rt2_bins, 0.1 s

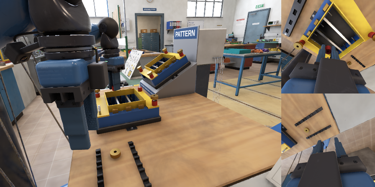R 334 -300 170, 0 0 -100, -9 -100 0, 42. L 355 83 132, 0 1 -100, 67 -74 -1, 21. Base. Camera 410 -526 313, 8 94 -34, 99 -10 -4

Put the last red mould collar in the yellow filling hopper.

0 128 128 128 128 128 128 141 120 108 128 128 128 128 255 128 128 128
